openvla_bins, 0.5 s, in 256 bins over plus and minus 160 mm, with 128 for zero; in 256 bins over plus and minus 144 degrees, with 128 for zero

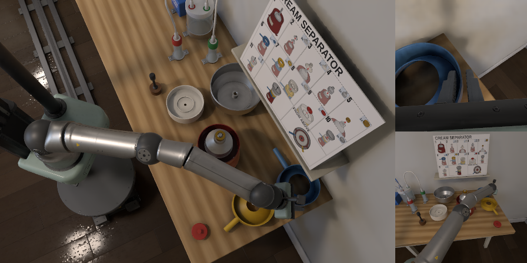R 349 252 1090, 72 29 63, -8 94 -34, 15. Base. Camera 1934, -1 -35 -94

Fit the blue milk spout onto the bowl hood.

128 128 128 128 128 128 0 128 128 128
